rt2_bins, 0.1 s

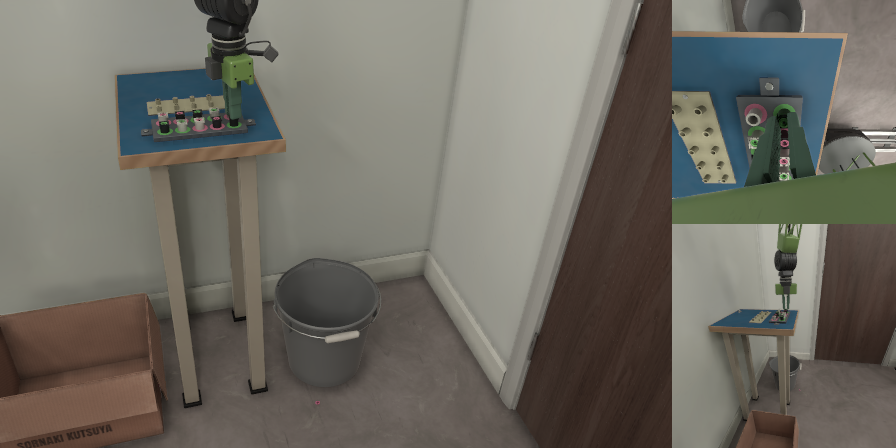R 890 -134 826, 0 0 -100, -50 -87 0, 12. Camera -46 -848 1401, 73 37 -58, 47 -88 4

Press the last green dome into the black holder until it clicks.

0 128 128 128 128 128 128 233
